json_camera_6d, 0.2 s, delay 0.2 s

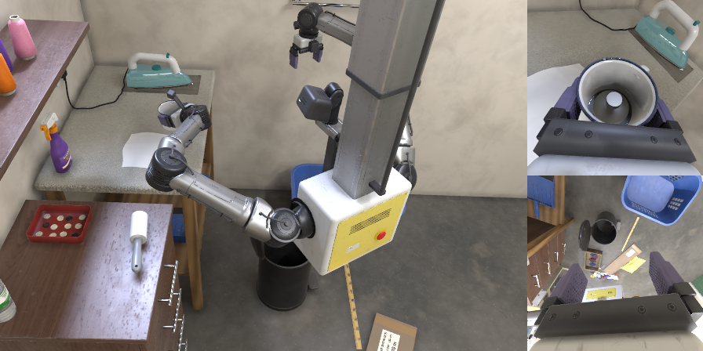R 155 -428 1756, -4 73 68, 86 -32 40, 94. L -342 -230 1759, -70 -18 70, 65 -57 51, 81. Base. Camera 1996, 5 -73 -68
{"right": {"position": [0.155, -0.428, 1.756], "rotation": [-0.514, -0.604, 0.609, 0.857, -0.325, 0.401], "gripper": 0.094}, "left": {"position": [-0.342, -0.230, 1.759], "rotation": [-0.303, -0.806, -0.509, 0.650, -0.565, 0.508], "gripper": 0.081}, "base": [0.000, 0.000, 0.000]}

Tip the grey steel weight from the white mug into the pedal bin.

{"right": {"position": [0.154, -0.428, 1.756], "rotation": [-0.514, -0.605, 0.608, 0.857, -0.324, 0.402], "gripper": 0.094}, "left": {"position": [-0.343, -0.231, 1.758], "rotation": [-0.303, -0.805, -0.510, 0.649, -0.566, 0.508], "gripper": 0.072}, "base": [-0.060, -0.098, 0.133]}
